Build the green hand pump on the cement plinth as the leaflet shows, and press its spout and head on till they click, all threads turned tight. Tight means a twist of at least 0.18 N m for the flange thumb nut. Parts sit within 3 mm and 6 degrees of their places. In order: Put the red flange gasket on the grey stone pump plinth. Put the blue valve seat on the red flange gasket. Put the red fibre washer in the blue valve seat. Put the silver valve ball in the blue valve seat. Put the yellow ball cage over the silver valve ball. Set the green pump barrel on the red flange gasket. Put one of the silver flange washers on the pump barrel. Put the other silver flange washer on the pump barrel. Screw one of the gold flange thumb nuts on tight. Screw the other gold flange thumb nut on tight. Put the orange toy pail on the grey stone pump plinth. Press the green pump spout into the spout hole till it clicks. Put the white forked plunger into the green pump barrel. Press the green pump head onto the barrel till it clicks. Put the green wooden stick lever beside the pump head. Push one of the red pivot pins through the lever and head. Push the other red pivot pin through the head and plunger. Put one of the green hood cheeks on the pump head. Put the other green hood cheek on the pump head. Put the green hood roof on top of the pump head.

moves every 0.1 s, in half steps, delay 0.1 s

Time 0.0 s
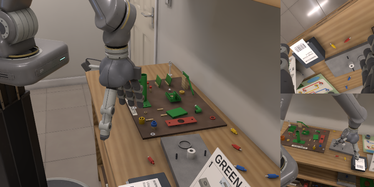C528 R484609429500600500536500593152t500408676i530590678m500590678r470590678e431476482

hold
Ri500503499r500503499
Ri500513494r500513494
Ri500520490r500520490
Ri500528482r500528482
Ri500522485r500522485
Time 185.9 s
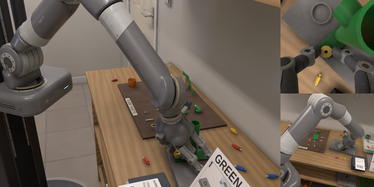C528 R530653442524594524563504422019t500476675i530614666m500518677r470615665e454524472

R495500505500588500500t500498500m500502500
R498500500500510500500t500497500m500502500r500504497
R503500497500434500500t500500501i500507494m500498499r500506495
R507500492500398500500t500506499i500504497m500488497r500502498
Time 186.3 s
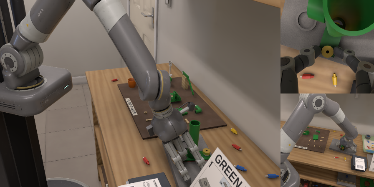C528 R530653443527594521553504416024t500474675i530620662m500522678r470621661e453523474

R505500497500400500500t500512497i500499501m500481494r500498502
R500500500500474500500t500514495i500492506m500480492r500492506
R496500501500562500500t500511496i500494505m500485494r500494504e491474535
R493500506500602500500t500504499i500501500m500495499r500501500
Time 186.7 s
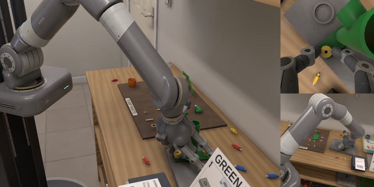C528 R530653442522594526569504427019t500475676i530616664m500518677r470616664e455525471

R493500506500606500500t500499500i500506495m500501500r500506495
R495500503500576500500t500497500m500502500r500505496
R497500503500534500500t500496500m500502500r500503498
R500500500t500497500
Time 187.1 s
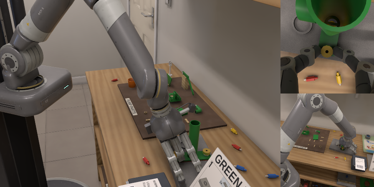C528 R529653443532594511521504402025t500473676i530620662m500522678r470621660e453519480

Rt500499500
Rt500501500
R502500500500468500500i500503497m500502500r500501499
R503500495500426498500
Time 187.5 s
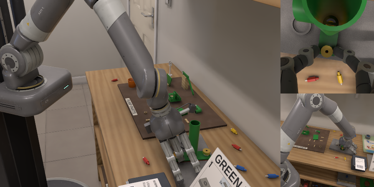C528 R530653443531594514531504405027t500473676i530619662m500523678r470622660e453520478

R504500491502400498500t500505500i500505495m500499500r500503497
R505500495502390500500t500502500m500499500
R503498497500438500500t500503499i500505495m500494498r500503497
R498500498500530500500t500507498i500502498m500487496r500499501
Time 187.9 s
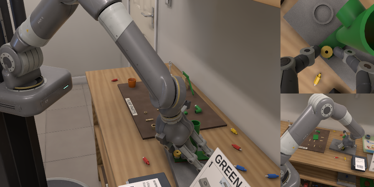C528 R530653442517594530582504443025t500474676i530619662m500522678r470621660e455528467

R493498504500592500500t500507497m500490496r500501499
R495498505500608500500t500504499m500497499r500503497e486458568
R497500503500574500500t500499500i500507494m500503501r500504496
R500498500500492500500t500497501i500508493m500505501r500505496
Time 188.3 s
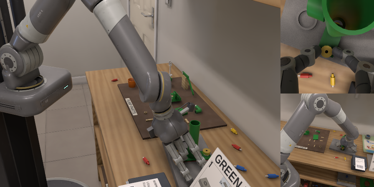C528 R530653443532594515532504405022t500476675i530617664m500520677r470620661e452520478

R503500495500424500500t500501500m500498500
R507502492500394500500t500507498i500502498m500488496r500501499
R505500497500408500500t500513496i500497502m500481493r500495504
R500500500500492500500t500514495i500493505m500481493r500493506
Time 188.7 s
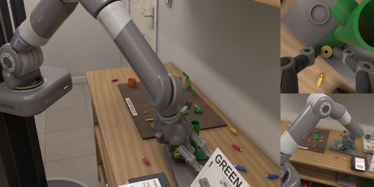C528 R530653442517594530582504443020t500475676i530618663m500518677r470622660e455528467

R497500503500572500500t500509497i500497503m500488496r500496503
R493498506500604500500t500502499i500504497m500498499r500502498
R495500503500598500500t500498500i500509493m500502500r500505496
R498500500500526500500t500497500m500502500
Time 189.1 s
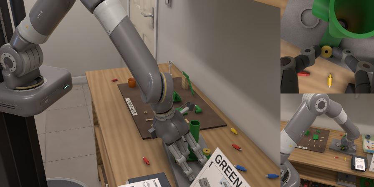C528 R530653442531594515533504406022t500475676i530615665m500520677r470620661e452520477

R502500498500444500500t500499500i500508493m500502501r500504496
R505502495500402500500t500505499m500493498r500501499e519540447
R505500497500390500500t500510497i500502498m500486495r500496503
R502498500500454500500t500514496i500497502m500481493r500494505
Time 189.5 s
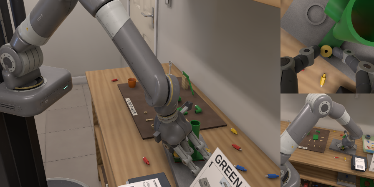C528 R530653442518594529580503441021t500475675i530619662m500520677r470620661e455527468

R498500500502548500500t500511496i500496503m500483494r500494505
R495498505500598500500t500505498i500501500m500494498r500501499
R495498505500606500500t500499500i500506495m500502500r500506495
R497498503500558500500t500498500m500503500
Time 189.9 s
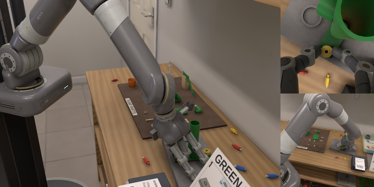C528 R530653442530594517538504408021t500476675i530615666m500519677r470615665e452521476

R500498498500474500500i500504497m500502500
R505502495500414500500t500502500i500507494m500495499r500508493
R507502494500390500500t500507498i500499500m500487496r500504497
R503500497500422500500t500513496i500496503m500481493r500499501
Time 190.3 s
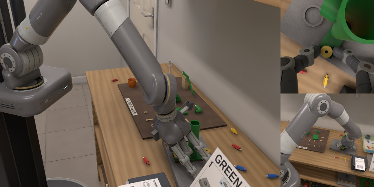C528 R530653442520594528575504434022t500474675i530620661m500519677r470620661e454526468

R498500500500510500500t500513496i500493505r500493505
R495500503500582500500t500508498i500500501m500491497r500496504e487464546
R493498506500606500500t500501500i500506496m500499500r500502499
R495500503500586500500t500498500i500508494m500502500
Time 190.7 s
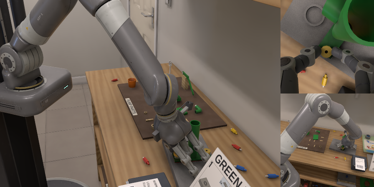C528 R530653442529594519545504411020t500475675i530613667m500519677r470616664e453522475

R498500500500510500500t500497500i500504497r500505496
R503500497500434500500t500501500i500508493r500507494
R507502494500396500500t500507499i500504496m500490498r500502498
R505500497500398500500t500512497i500499500m500483495r500494504
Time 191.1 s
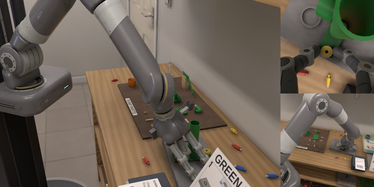C528 R530653442522594526570503428022t500474676i530621660m500520677r470622659e454525470

R500500500500474500500t500514495i500492506m500481493
R496500501502562502500t500510497i500494504m500486495r500495504
R493498504500602500500t500504499i500501500m500496498r500502498
R495500505500604500500t500499500i500506496m500501500r500506496e488462568
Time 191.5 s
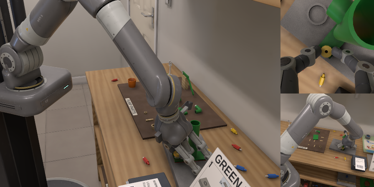C528 R530653442527594521552504415020t500476675i530616664m500519677r470616664e453522473

R497500503500544500500t500497500m500503500
R502500498500458500500
R505502493500406500500t500504499i500503497m500493498r500502498
R505502495500390500500t500510497i500499501m500485495r500498502
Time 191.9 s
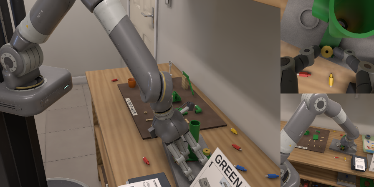C528 R530653442524594525563504423024t500473676i530622660m500521677r470622660e454524471

R504500499500438500500t500515496i500494505m500480493r500493506
R498500502502532500500i500492506
R495498503500592500500t500507498i500497502m500492497r500498502
R495498505500606500500t500499500i500504497m500501500r500505496
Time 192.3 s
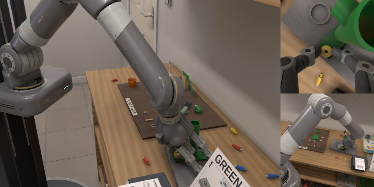C528 R530653442526594523559504419019t500476676i530614666m500518677r470616664e453523471

R497500505500574500500t500498500i500505496m500502500
R500500500500492500500t500498500i500505496m500502500
R503500497500424500500t500502500i500505495m500498500r500505495
R507502492500394500500t500508498i500500499m500489497r500501499
